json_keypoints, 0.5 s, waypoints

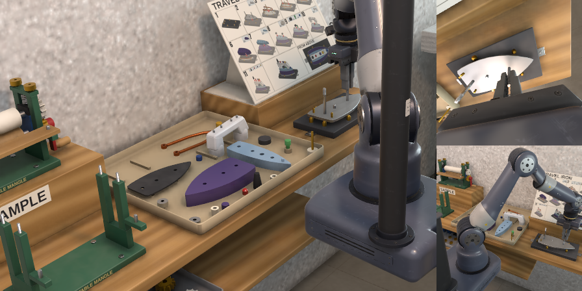R 430 -336 87, -1 0 -100, 0 -100 0, 7. Base. Camera -758 1189 850, 68 -59 -44, -68 -73 -8
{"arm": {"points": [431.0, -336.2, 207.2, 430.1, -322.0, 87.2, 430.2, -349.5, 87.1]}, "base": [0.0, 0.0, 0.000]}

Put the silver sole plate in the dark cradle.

{"arm": {"points": [431.4, -337.5, 198.1, 430.5, -326.4, 78.2, 430.6, -346.4, 78.0]}, "base": [-0.1, 0.0, 0.000]}
